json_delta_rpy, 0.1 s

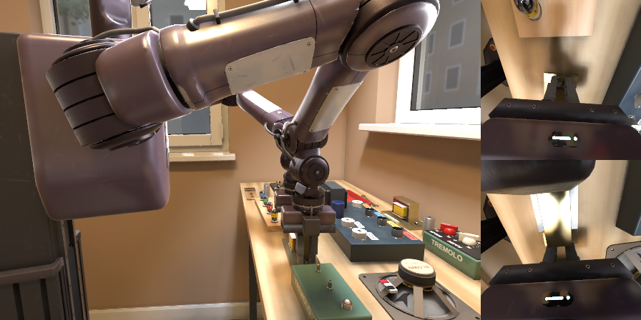R 425 -81 23, 0 0 -100, 94 -33 0, 15. L 465 38 23, 0 1 -100, 95 -33 0, 15. Base. Camera 120 -562 338, 30 94 -15, 95 -31 -2

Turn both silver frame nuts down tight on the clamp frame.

{"right": {"position": {"x": 1.1, "y": 0.0, "z": -0.4}, "rotation": {"roll": -0.1, "pitch": -0.4, "yaw": 10.7}}, "left": {"position": {"x": -1.5, "y": 0.0, "z": 0.5}, "rotation": {"roll": -0.2, "pitch": -0.5, "yaw": 11.1}}}
